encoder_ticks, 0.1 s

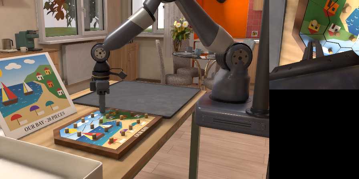R joints -32 52 76 1 52 -9, 500 275 38, 0 1 -100, -64 77 1, 11. Torso joints 505. Base. Camera -79 1138 376, 44 -87 -24, -89 -45 0
1688,2636,2908,2060,2645,1949,11,505,0,0,2048

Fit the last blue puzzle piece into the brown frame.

1688,2638,2907,2059,2645,1950,30,505,0,0,2048
